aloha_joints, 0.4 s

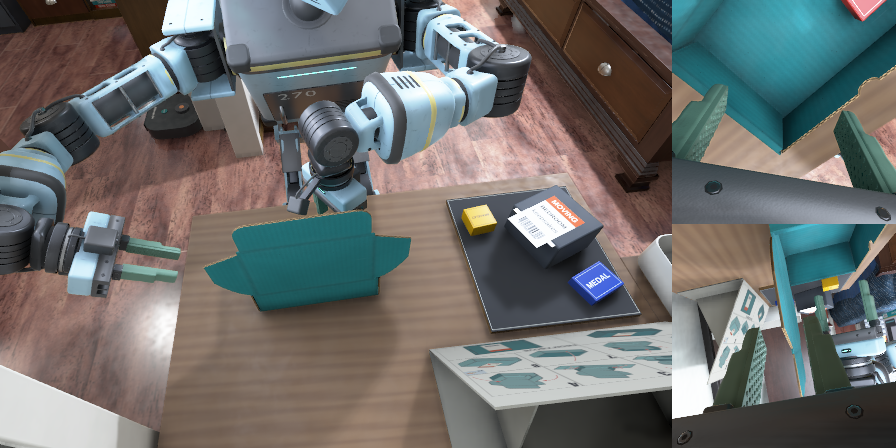R joints 124 51 -73 67 138 -85 -70, 618 -270 201, 0 85 -53, -100 0 -1, 30. L joints 137 10 -89 85 -80 95 17, 526 -4 126, 0 0 -100, -85 -53 0, 82. Torso joints 254. Base. Camera 965 -24 708, -60 2 -80, 13 99 -7
[2.396, 0.181, -1.546, 1.475, -1.389, 1.651, 0.295, 0.74, 2.169, 0.896, -1.269, 1.175, 2.403, -1.485, -1.229, 0.27, 0.254, 0.000, 0.000, 0.000]

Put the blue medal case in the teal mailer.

[2.409, 0.472, -1.539, 1.713, -1.373, 1.673, 0.508, 0.74, 2.170, 0.896, -1.270, 1.175, 2.402, -1.485, -1.228, 0.27, 0.254, 0.000, 0.000, 0.000]
